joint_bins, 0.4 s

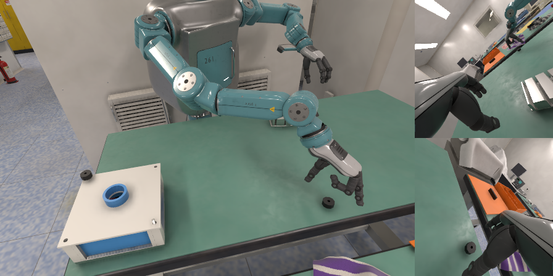R joints 75 15 -50 45 38 -59 19, 730 -209 61, 0 0 -100, 100 5 0, 72, tips 15 -12 123, 16 106 124, 6 43 75. L joints 53 79 -61 139 26 -46 60, 461 239 132, 32 -11 -94, -88 33 -34, 61, tips 15 -9 125, 21 -85 125, 4 -85 125. Torso joints 264. Base. Camera 819 -666 503, -62 53 -57, 69 72 -8

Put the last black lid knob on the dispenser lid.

127 124 126 125 113 126 154 119 128 145 129 127 114 129 128 128 128 128 128 128 128 128 128 128 162 128 128 128 128 128 128 128 128 128 128 128 128 128
